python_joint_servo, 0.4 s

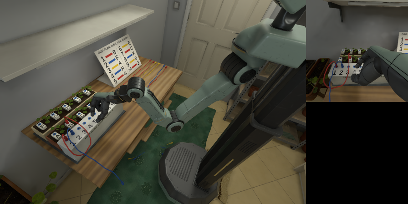R joints -41 30 119 -17 -102 59, 575 394 1043, 16 52 -84, 95 -30 0, 14, tips 19 33 149, 20 80 151, 8 52 90, -13 49 79. Torso joints 571. Base. Camera 174 675 1613, 27 -64 -72, -88 -47 9
arm.servo_j([-0.720, 0.526, 2.072, -0.295, -1.788, 1.034])
arm.gripper.move(0.014)
arm.move_thumb(0.019, 0.033, 0.149)
arm.move_index(0.020, 0.080, 0.151)
arm.move_middle(0.008, 0.052, 0.090)
arm.move_ring(-0.013, 0.049, 0.079)
torso.move(0.571)
base.move(0.000, 0.000, 0.000)

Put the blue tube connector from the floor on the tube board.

arm.servo_j([-0.762, 0.495, 2.268, -0.336, -1.964, 0.938])
arm.move_index(0.020, 0.080, 0.150)
